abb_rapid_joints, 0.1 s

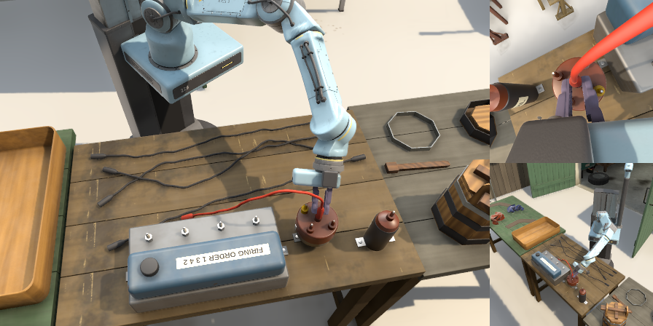R joints -22 68 -50 65 7 32 38, 814 -91 133, 49 -53 -69, -72 -69 1, 15. Torso joints 528. Base. Camera 1018 -512 923, -44 38 -82, 66 76 0
MoveAbsJ [-22.4,68.3,-49.8,64.6,7.2,31.5,37.7], vmax, fine, tool0;
g_MoveTo 14.5;
Set_torso [528.5];
Set_base [0.0,0.0,0.0];

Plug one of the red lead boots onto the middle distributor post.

MoveAbsJ [-22.6,68.2,-50.0,64.9,7.2,31.2,37.9], vmax, fine, tool0;
g_MoveTo 0.0;
Set_base [-0.1,-0.1,0.0];
